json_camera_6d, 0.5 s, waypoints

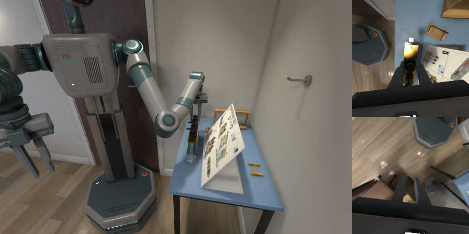R -391 157 482, 2 87 48, 82 -29 49, 26. L 120 14 1022, 2 88 48, 100 -4 2, 32. Base. Camera 1431, -1 -88 -48
{"right": {"position": [-0.391, 0.157, 0.482], "rotation": [-0.566, -0.391, 0.726, 0.824, -0.287, 0.488], "gripper": 0.026}, "left": {"position": [0.120, 0.014, 1.022], "rotation": [-0.040, -0.478, 0.877, 0.999, -0.038, 0.024], "gripper": 0.032}, "base": [0.000, 0.000, 0.000]}

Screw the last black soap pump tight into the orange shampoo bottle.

{"right": {"position": [-0.391, 0.157, 0.482], "rotation": [-0.566, -0.391, 0.726, 0.824, -0.288, 0.488], "gripper": 0.026}, "left": {"position": [0.120, 0.014, 1.022], "rotation": [-0.040, -0.479, 0.877, 0.999, -0.036, 0.026], "gripper": 0.071}, "base": [0.000, 0.000, 0.000]}
